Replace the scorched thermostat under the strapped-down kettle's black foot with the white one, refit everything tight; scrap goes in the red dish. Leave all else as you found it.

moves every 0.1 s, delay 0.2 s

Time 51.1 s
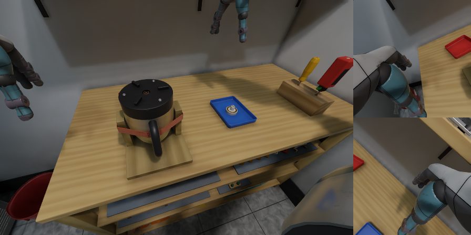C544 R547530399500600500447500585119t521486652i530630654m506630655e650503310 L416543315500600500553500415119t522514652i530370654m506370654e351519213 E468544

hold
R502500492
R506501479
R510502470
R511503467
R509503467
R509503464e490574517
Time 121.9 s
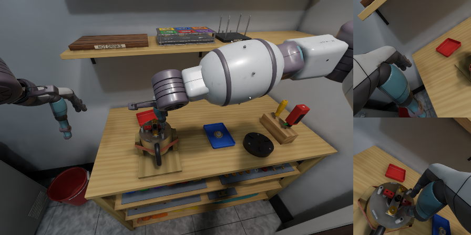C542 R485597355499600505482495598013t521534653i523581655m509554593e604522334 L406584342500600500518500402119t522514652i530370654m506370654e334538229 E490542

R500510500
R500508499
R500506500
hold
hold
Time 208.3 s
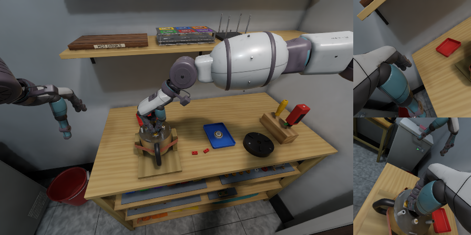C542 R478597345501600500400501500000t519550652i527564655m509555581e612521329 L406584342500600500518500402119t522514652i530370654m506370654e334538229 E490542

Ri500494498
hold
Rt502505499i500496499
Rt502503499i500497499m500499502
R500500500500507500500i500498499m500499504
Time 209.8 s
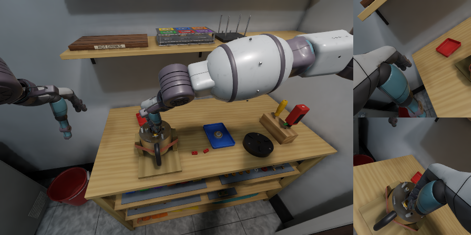C542 R478597345501600497444503583000t519550652i526566655m509555585e608520331 L406584342500600500518500402119t522514652i530370654m506370654e334538229 E490542

R500501499501553498500i500498499e440495520
R499500499501554498500e437496517
R499500498500554497500e436479511
R499500498500553497500e438468505
R500505498500538497500e455480502
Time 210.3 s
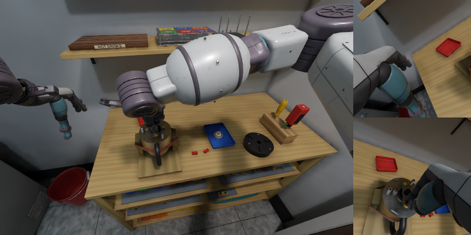C542 R478597345497600498533503594000t519550652i526565655m509555585e584518340 L406584342500600500519500402119t522514652i530370654m506370654e334539229 E490542

R500511499500518498500e477498502
R501513500500501499500
R502515499499491499500t501502499i500499500
R501516499498476499500
R500516499498460499500e531501496
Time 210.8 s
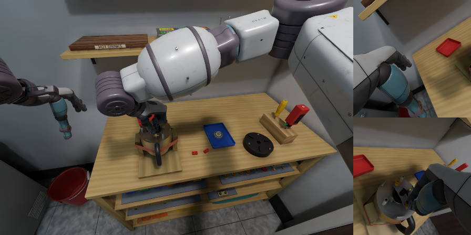C542 R478598346498600500568501573000t519549653i526563654m509555585e566510342 L406584342500600500518500402119t522514652i530370654m506370654e334538230 E490542

R501516500498449499500e545499492
R501516499498446499500t502504499i501503501e552501490
R501516499497445499500e556507488
R501516500497445499500e557510485
R501516500497448500500t501504499e552512484
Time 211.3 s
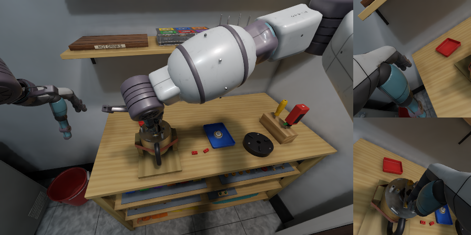C542 R478598346500600501499499600000t519547653i527562654m509555585e583507338 L406584342500600500518500402119t522514652i530370654m506370654e333538230 E490542

R501516499498452500500i500504501e542511486
R501516499498456500500t501503498i500505501e530506488 Le500498500
R501516500498462499500e518501492 Le500499501
R502516500498467499500e510500495
R502516499498469499500e502500498 Le500502500
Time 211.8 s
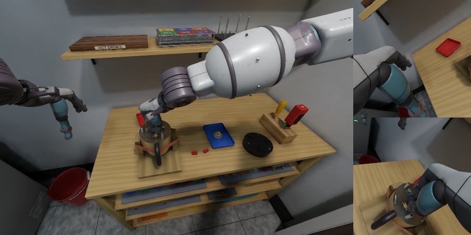C542 R477599346501600500424500565000t519547652i527561654m509555585e605508331 L406585342500600500519500402119t522514652i530370654m506370654e333538230 E490542

R502516500499471499500i500505502e498501501
R502516500499472499500e500513504
R502516500499473499500t501503499i500506502e505534507
R502515500499473499500e506553510
R502510500499480498500t501503499e506548508
